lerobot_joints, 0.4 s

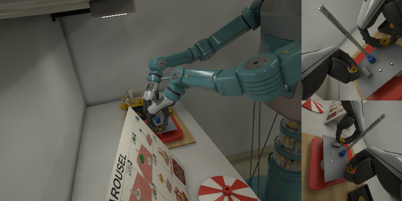R joints 56 23 -49 66 64 -60 -27, 597 -138 880, 0 -1 -100, 63 78 -1, 19, tips 15 30 124, 23 64 125, 6 64 125. L joints 74 3 -90 65 34 -69 78, 584 -13 881, 0 1 -100, -100 -6 0, 18, tips 16 -30 124, 24 -63 125, 6 -63 125. Torso joints 347. Base. Camera 624 678 1338, -3 -90 -44, -99 9 -13
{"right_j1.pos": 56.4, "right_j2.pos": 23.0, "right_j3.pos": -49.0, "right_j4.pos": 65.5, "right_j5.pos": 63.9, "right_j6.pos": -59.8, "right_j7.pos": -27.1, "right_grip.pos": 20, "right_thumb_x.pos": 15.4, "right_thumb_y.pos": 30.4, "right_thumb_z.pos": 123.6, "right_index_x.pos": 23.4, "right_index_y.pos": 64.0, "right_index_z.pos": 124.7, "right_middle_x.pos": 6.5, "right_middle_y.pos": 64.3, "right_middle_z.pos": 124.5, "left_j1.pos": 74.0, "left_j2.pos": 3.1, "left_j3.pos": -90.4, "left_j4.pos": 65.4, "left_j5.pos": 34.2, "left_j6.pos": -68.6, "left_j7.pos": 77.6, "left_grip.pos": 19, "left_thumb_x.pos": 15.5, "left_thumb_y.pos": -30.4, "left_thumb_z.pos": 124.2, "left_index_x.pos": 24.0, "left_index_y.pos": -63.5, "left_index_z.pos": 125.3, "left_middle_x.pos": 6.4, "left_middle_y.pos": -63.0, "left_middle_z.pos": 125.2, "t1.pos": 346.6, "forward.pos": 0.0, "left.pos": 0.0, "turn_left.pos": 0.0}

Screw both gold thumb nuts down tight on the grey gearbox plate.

{"right_j1.pos": 50.3, "right_j2.pos": 22.0, "right_j3.pos": -48.9, "right_j4.pos": 80.6, "right_j5.pos": 27.5, "right_j6.pos": -66.3, "right_j7.pos": 30.2, "right_grip.pos": 4, "right_thumb_x.pos": 16.4, "right_thumb_y.pos": 39.4, "right_thumb_z.pos": 121.7, "right_index_x.pos": 22.7, "right_index_y.pos": 59.2, "right_index_z.pos": 123.9, "right_middle_x.pos": 6.5, "right_middle_y.pos": 58.5, "right_middle_z.pos": 123.5, "left_j1.pos": 77.8, "left_j2.pos": 11.2, "left_j3.pos": -94.6, "left_j4.pos": 66.2, "left_j5.pos": 58.5, "left_j6.pos": -42.5, "left_j7.pos": 30.9, "left_grip.pos": 3, "left_thumb_x.pos": 16.4, "left_thumb_y.pos": -42.1, "left_thumb_z.pos": 121.3, "left_index_x.pos": 22.9, "left_index_y.pos": -57.5, "left_index_z.pos": 123.4, "left_middle_x.pos": 6.1, "left_middle_y.pos": -57.0, "left_middle_z.pos": 123.3, "t1.pos": 345.6, "forward.pos": 0.0, "left.pos": 0.1, "turn_left.pos": 0.0}
